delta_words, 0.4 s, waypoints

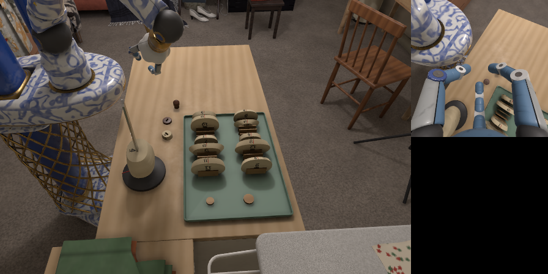R -189 493 767, -39 72 57, 91 37 17, 38, tips 0 -27 146, 24 13 147, -24 14 147. Base. Camera 803, 0 75 66, 100 0 0

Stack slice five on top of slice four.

R right 51 down 35 away 12 tipnear 8 ccw 28 tipright 12 close 1t500500500i500500500m499500500 B500500500
